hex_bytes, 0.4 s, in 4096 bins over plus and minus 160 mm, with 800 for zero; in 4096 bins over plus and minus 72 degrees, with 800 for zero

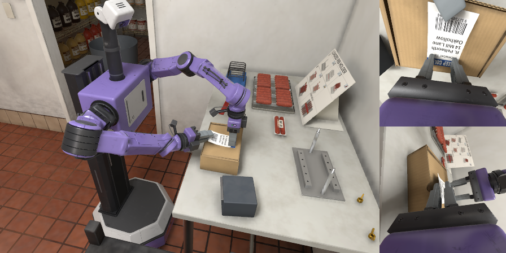R 85 677 847, 83 19 52, 27 -96 -7, 13. L 183 686 832, 1 100 0, 24 0 97, 42. Base. Camera 774, 0 60 80, 100 -1 0

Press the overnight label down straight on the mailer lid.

7A885D5C985B8247E2C748097FB75D8008008008E6800800800
